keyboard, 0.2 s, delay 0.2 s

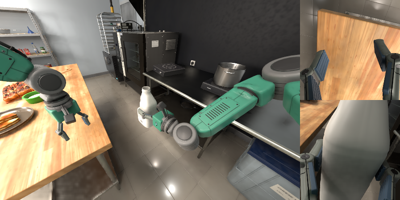R -13 308 368, -60 9 79, 80 0 61, 70. L -296 331 262, 0 100 0, -49 -1 -87, 72. Base. Camera 486, 0 58 82, 100 0 0

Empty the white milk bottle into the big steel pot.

R> x10 B -3 -16 -2.0
